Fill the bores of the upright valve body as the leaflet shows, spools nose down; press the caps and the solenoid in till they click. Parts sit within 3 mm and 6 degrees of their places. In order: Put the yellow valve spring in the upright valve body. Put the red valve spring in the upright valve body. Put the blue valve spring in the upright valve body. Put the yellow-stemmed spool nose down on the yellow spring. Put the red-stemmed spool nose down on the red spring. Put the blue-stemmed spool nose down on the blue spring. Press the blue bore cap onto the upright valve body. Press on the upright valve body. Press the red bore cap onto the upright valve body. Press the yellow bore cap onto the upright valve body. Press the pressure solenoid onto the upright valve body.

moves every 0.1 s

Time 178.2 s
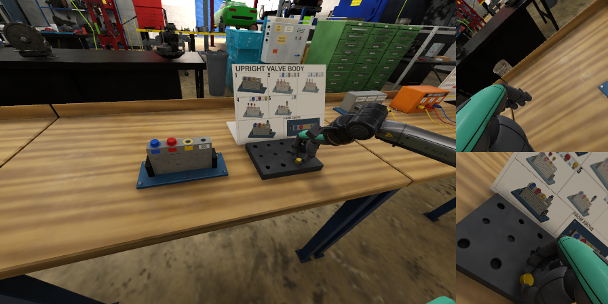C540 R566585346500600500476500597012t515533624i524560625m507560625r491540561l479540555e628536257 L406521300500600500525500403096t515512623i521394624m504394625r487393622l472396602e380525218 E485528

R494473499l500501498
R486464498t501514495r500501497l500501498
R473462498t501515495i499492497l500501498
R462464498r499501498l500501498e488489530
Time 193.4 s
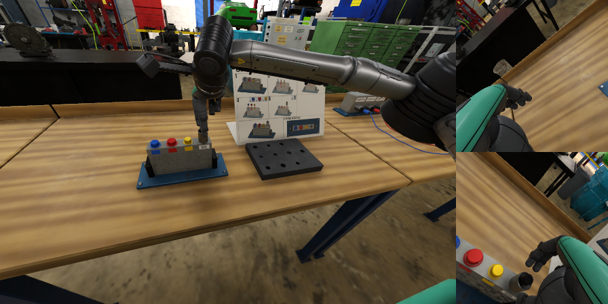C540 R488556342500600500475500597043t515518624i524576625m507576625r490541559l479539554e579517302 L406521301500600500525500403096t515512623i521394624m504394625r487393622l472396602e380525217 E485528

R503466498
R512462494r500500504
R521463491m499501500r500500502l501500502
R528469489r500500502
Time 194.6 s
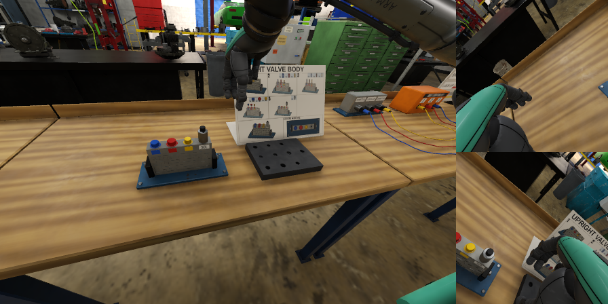C540 R508533335500600500475500597048t515515624i524578625m506579625r490540566l478539559e594512294 L406521301500600500525500403096t515512623i521394624m504394625r487393622l472396602e379525218 E485528

hold
hold
hold
hold
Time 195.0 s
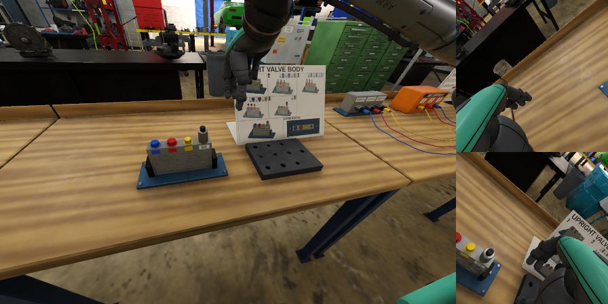C540 R508533335500600500475500597048t515515624i524578625m506579625r490540566l478539559e594512294 L406521301500600500525500403096t515512623i521394624m504394625r487393622l472396602e380525218 E485528

hold
hold
hold
hold
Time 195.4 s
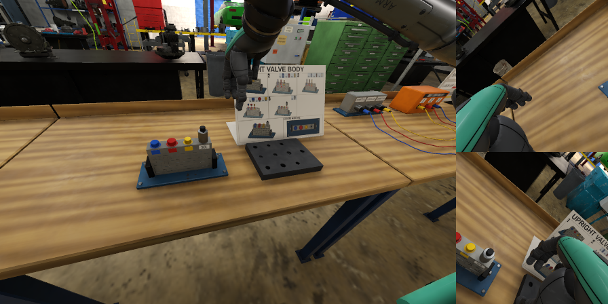C540 R508533335500600500475500597048t515515624i524578625m506579625r490540566l478539559e594512294 L406521301500600500525500403096t515512623i521394624m504394625r487393622l472396602e380525218 E485528

done
